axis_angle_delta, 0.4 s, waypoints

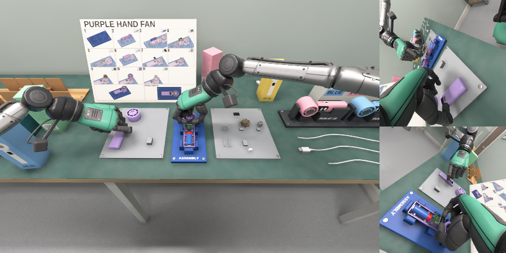R 525 3 50, 1 3 -100, 0 100 3, 6, tips 18 32 107, 18 60 109, 7 45 63, -10 43 56, -22 42 51. L 511 238 23, 39 -7 -92, 8 100 -4, 28, tips 16 -17 107, 16 -77 107, 6 -43 74, -10 -40 66, -21 -39 59. Base. Head 0 39. Camera 156 0 451, 66 0 -75, 0 -100 0

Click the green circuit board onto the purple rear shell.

right position: 0.2 0.1 -1.9; rotation: 0.14 0.04 0.99 1.2; gripper: 0.0; thumb: 0.1 1.2 -0.7; index: 0.2 -1.2 -0.7; middle: 0.0 -0.1 0.0; ring: 0.0 -0.1 0.0; little: 0.1 -0.1 0.1
left position: 0.0 0.0 0.0; thumb: 0.0 0.0 0.0; index: 0.0 0.0 0.0; middle: 0.0 0.0 0.0; ring: 0.0 0.0 0.0; little: 0.0 0.0 0.0
base: 0.0 0.0 0.0
